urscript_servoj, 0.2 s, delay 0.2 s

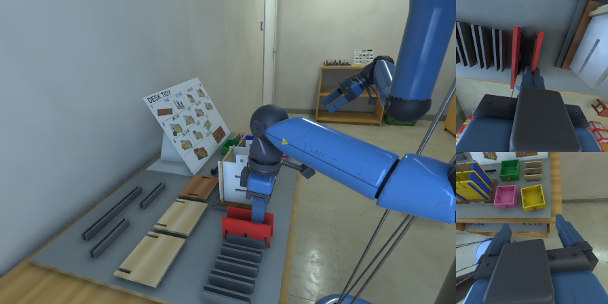R joints 79 -5 112 52 -107 -82, 304 -473 1000, 72 26 -64, 34 -94 1, 94. L joints -18 -14 114 -2 -96 27, 357 136 886, 8 1 -100, 17 -99 0, 5. Torso joints 785. Base. Camera 188 583 1267, 43 -80 -42, -89 -46 -4
servoj([1.3729, -0.0830, 1.9557, 0.9150, -1.8716, -1.4330]) # right
rq_move(0) # right
servoj([-0.3072, -0.2361, 1.9878, -0.0361, -1.6739, 0.4687]) # left
rq_move(241) # left
set_torso([0.785])
set_base([0.000, 0.000, 0.0000])

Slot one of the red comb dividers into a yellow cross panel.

servoj([1.3744, -0.0834, 1.9566, 0.9157, -1.8728, -1.4336]) # right
servoj([-0.3878, -0.2881, 2.1897, -0.0259, -1.8007, 0.5689]) # left
rq_move(255) # left
set_base([0.000, 0.000, -0.0004])
